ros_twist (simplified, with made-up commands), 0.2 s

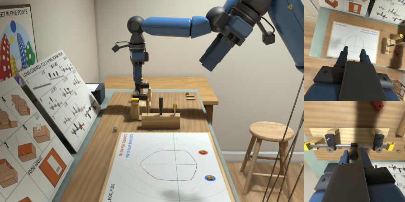R 670 -262 140, 1 0 -100, -18 98 0, 36. L 458 257 320, 59 0 -81, 0 -100 0, 40. Base. Camera 574 1010 475, 3 -95 -32, -100 -3 -1

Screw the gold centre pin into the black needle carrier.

right_twist: {linear: {x: 0.000, y: 0.000, z: 0.077}, angular: {x: 0.00, y: 0.00, z: 0.00}}
right_gripper: {position: 0.036}
left_twist: {linear: {x: 0.000, y: 0.000, z: 0.000}, angular: {x: 0.00, y: 0.00, z: 0.00}}
left_gripper: {position: 0.040}
cmd_vel: {linear: {x: 0.000, y: 0.000}, angular: {z: 0.00}}
